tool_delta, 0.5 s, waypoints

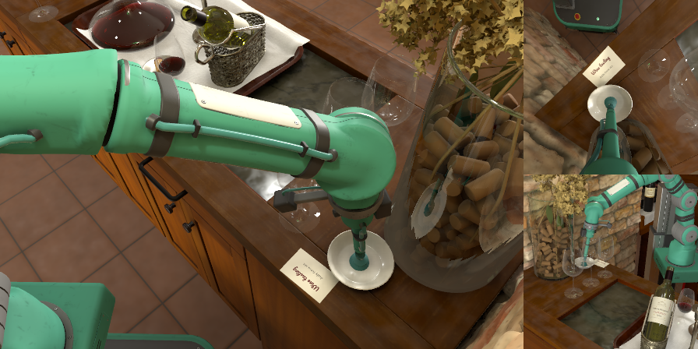R 132 678 316, 17 99 4, -21 0 98, 0. Camera 680, -4 80 60, 100 5 0

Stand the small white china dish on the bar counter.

R503500448500490500500
